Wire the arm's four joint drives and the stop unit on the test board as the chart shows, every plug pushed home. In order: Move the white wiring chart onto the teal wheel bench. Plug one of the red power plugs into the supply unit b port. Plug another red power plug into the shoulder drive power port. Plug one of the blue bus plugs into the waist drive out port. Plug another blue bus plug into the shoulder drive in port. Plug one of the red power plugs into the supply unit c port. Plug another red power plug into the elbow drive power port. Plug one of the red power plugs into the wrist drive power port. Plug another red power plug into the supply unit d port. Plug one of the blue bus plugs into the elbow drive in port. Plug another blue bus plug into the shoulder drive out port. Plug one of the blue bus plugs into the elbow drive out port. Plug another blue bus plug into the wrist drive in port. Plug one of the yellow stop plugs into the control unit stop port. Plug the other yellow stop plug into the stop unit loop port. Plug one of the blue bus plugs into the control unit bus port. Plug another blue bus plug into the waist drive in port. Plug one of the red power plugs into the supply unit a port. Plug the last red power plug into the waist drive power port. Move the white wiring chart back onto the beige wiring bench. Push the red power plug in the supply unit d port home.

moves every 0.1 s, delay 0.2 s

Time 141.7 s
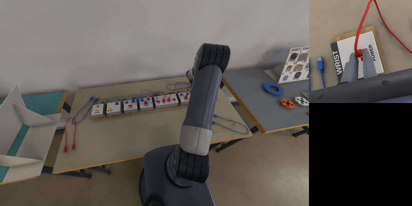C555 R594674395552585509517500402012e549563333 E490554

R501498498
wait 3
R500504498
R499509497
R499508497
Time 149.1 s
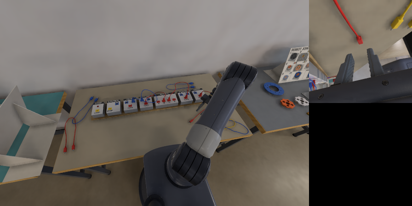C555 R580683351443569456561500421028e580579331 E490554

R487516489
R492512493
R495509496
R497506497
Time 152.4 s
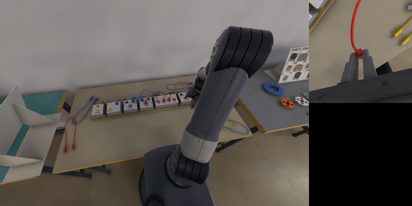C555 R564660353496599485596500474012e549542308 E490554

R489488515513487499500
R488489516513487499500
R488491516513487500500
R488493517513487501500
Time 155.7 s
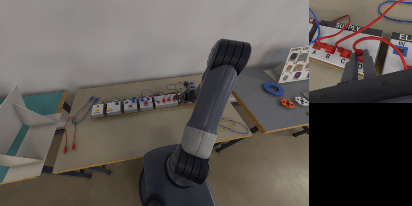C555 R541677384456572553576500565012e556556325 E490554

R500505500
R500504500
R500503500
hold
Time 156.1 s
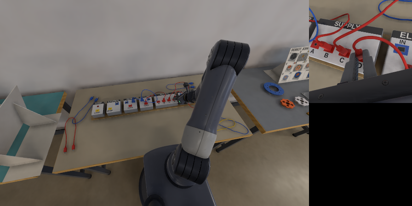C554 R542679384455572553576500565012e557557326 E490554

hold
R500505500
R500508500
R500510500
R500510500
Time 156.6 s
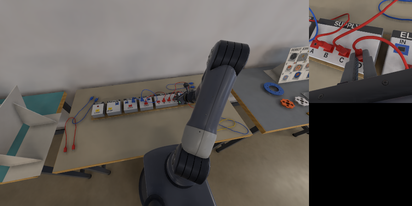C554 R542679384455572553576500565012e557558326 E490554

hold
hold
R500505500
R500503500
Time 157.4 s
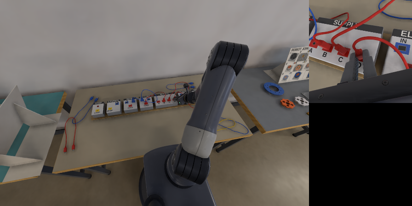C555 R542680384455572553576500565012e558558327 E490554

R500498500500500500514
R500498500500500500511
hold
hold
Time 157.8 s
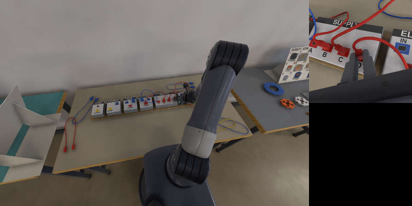C555 R541680384456573553576500565012e557558327 E490554

R501498498
R504490496
R508480495
R511474501498499499500
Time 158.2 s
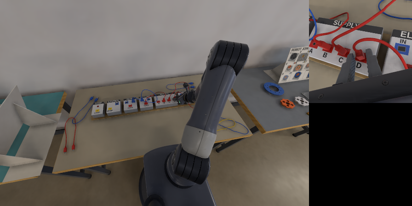C555 R542679384456573553576500565023e557557326 E490554

R511473510495497497500
R507481516493494493500
R504490517491493491500
R503494519489492489500
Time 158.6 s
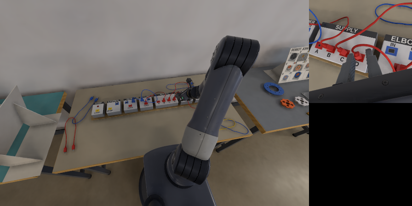C555 R546669385456575549575500566023e556551319 E490554

R504496520489492488500
R504497521489492487500
R504497522490492487500
R504498521490492487500
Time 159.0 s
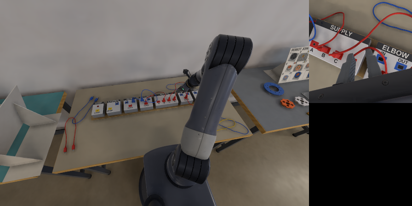C555 R547666393464588532567500575022e552551321 E490554

R504499520490492486500
R504499521491491485500
R505499520492491486500
R506499520492491486500
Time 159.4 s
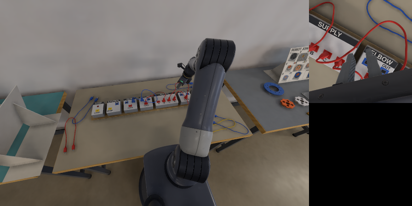C555 R549665403480597513557500582023e547557329 E490554

R506500520492492485500
R506500520493492485500
R507500520493491485500
R508500520494491484500
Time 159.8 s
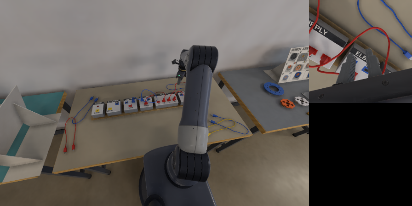C555 R552665412500600499546500589023e542567338 E490554

R508502519495491484500
R509502518495491484500
R510503519495491484500
R511505518496492484500
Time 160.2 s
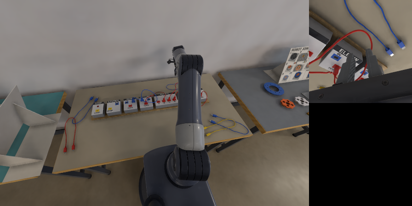C555 R555665421524597491533500594023e537581346 E490554

R512507516497492484500
R512510513497491484500
R513513510497491483500
R513516505498491483500
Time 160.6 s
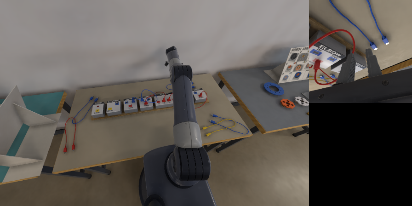C555 R560668429547587489521500598023e532598353 E490554

R513517500499491483500
R512517497500491483500
R512517495500491483500
R512517493500491483500
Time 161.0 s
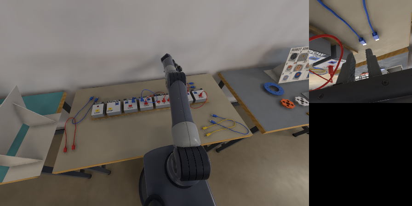C555 R565674432569572494508501600023e528608354 E490554

R512515493501492485500
R513514494501493487500
R514513495500495491500
R513511497500498495500
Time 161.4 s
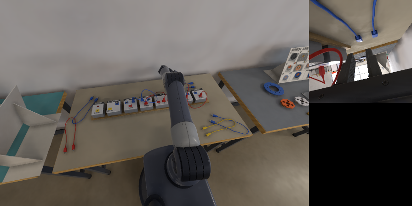C555 R570682430585553504495500600023e526609354 E490554

R512507498
R507503499
hold
hold
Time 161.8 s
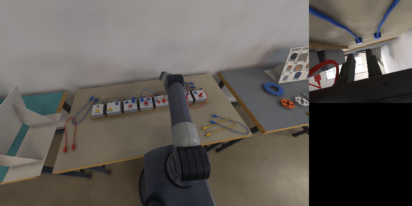C555 R576687429589545508491501600023e527612355 E490554

hold
hold
hold
R501499499
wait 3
R515503500500500500508
R529507501
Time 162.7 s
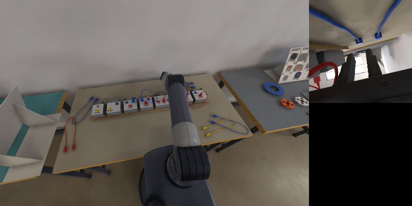C555 R576687429589545508491501600023e528612355 E490554

R532511501501500501500
R525512501
R517511500
R512509500
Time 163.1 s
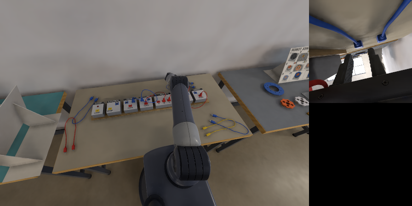C555 R587691429589546508491500600031e533615355 E490554

R505507499
R502504499
hold
R501500499
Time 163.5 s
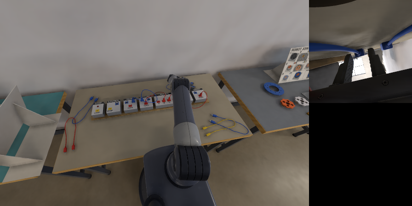C555 R591695429588546508491500600031e536619355 E490554

hold
hold
R500499499500500500469
hold
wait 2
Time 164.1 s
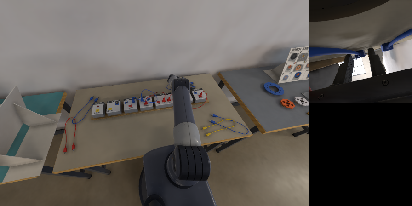C555 R592695430589546508491500600028e537620355 E490554

hold
hold
R500498499
R499488499
R499477498500501501500
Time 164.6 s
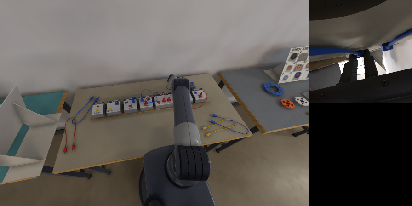C555 R591695429589546508491500600015e536620355 E490554

R498473497500506506500
R498474496500511512500
R498475496500513514500
R497476496500513514500
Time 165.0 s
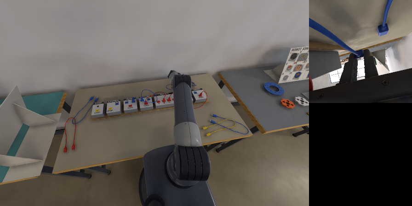C555 R591686429586551503497499600015e537613355 E490554

R496476495501513514500
R495477494502513514500
R495476494503514514500
R495477493503514514500
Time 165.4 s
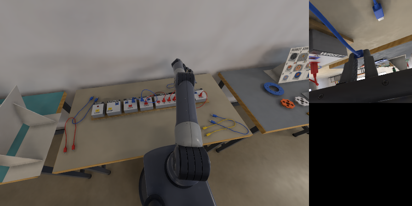C555 R589676427572568488516500599015e540609354 E490554

R494477492504513513500
R494477491505513513500
R492479490505513513500
R491479490505513513500
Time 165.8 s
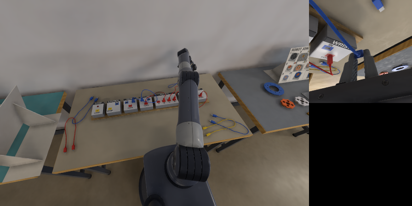C555 R586666425553582480536499593015e544606354 E490554

R490480488506513512500
R488482487507514512500
R487484485508513512500
R486486485509513512500
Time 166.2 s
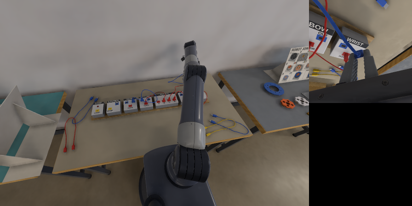C555 R582658420533592479554500584015e548595350 E490554

R485488484509513511500
R485491483509513510500
R484493483510513510500
R484494482510513510500
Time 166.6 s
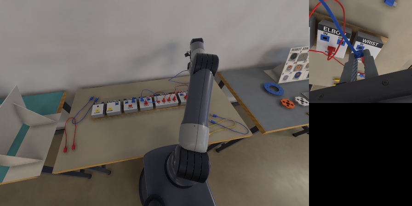C555 R576652414513598487570500572015e550576342 E490554

R484496482511513509500
R483498482511513508500
R483499482511513508500
R483500482512513507500
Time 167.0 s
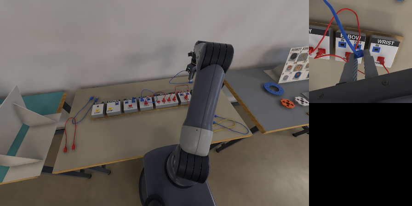C555 R569651407499600503582500557015e550561331 E490554

R484503482513513506500
R485506483513513506500
R488511487513513506500
R491517491513512505500
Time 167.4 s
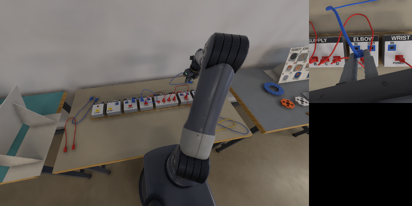C555 R561652400491597522592500539015e548549320 E490554

R494523494512511504500
R496527495510510503500
R498530497506506501500
R499530498
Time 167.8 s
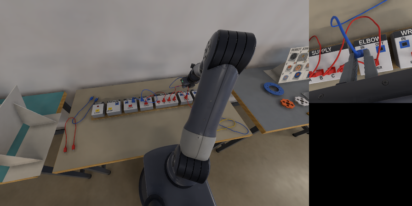C555 R558661396490590542598501521015e548546315 E490554

R500524499
R500517498
R500508499
hold
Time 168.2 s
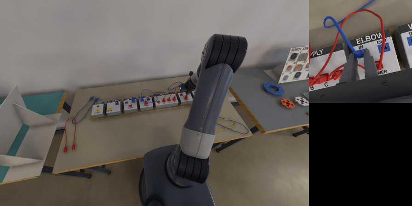C555 R557672396492589545598500518015e549551321 E490554

R500499499
hold
R500500499
R500503500500497500500
R500507500500495500500
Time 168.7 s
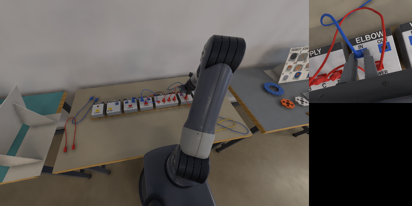C555 R557674395491589545598500518015e549552323 E490554

R501507500500496500500
R500505499
R500504499
R500504499
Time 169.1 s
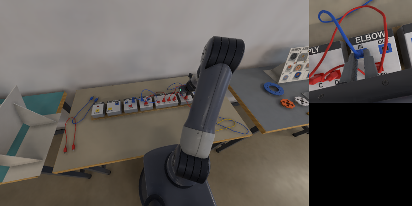C555 R558676396489589544597500523015e551554324 E490554

R500504500
R500504500
R500503499
R500502499
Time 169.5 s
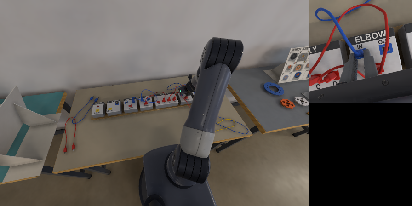C555 R558678396489589544597500523015e551555326 E490554

hold
hold
R500504499
R500506499
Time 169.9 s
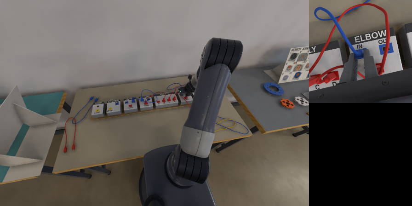C555 R558679396489589545597500523015e551555326 E490554

R500507499
R500509499
R500510499
R500510499
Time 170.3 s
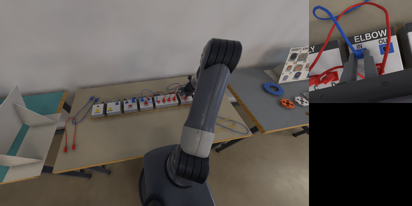C554 R558680396489589545597500523015e551556327 E490554

hold
hold
R500505499
R500502499
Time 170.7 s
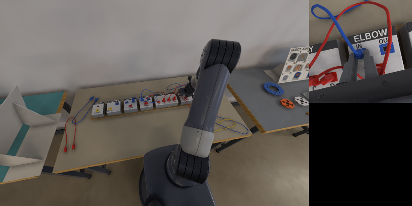C554 R558681396489588545597500523015e552557328 E490554

R500499499
R500497499
R500497499500500500500
hold
